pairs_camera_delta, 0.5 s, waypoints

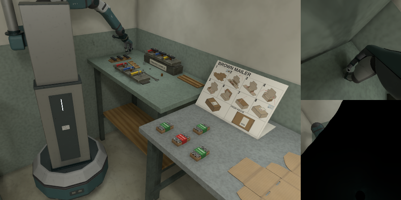R -194 -426 2070, -3 87 49, 60 -38 70, 7, tips 15 31 125, 15 61 126, 7 44 74. Base. Camera 1536, 4 -87 -50

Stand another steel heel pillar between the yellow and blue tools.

position x=+0 y=+0 z=+0 rotation rx=+0.0 ry=+0.0 rz=+0.0 grip=-7 thumb thumb_x=+2 thumb_y=+12 thumb_z=-4 index index_x=+2 index_y=-11 index_z=-4 middle middle_x=+0 middle_y=+0 middle_z=-4 | base forward=+0 left=+0 turn_left=+0.0
